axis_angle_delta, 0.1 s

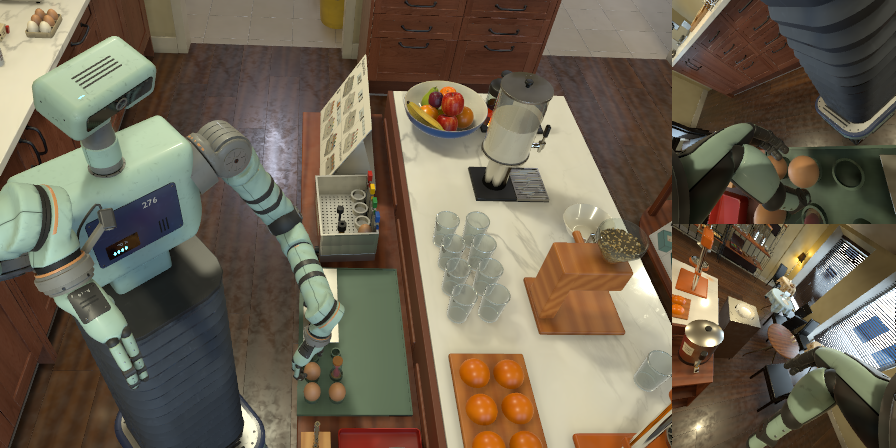R 432 -183 736, 0 0 -100, 100 0 0, 81, tips 13 -10 103, 18 89 104, 3 90 105. L 336 234 81, 3 33 -94, -5 94 32, 50, tips 13 -8 104, 17 -70 105, 3 -70 105. Base. Camera 880 -260 1420, -47 47 -74, 66 75 5

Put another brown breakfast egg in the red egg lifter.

right position: 0.0 0.0 0.0; rotation: -0.35 -0.94 0.01 0.1
left position: 0.0 0.1 -2.0; rotation: 0.57 -0.80 -0.19 0.1; gripper: 5.0; thumb: 0.0 0.0 0.0; middle: 0.0 0.0 0.0
base: 0.0 0.0 0.0
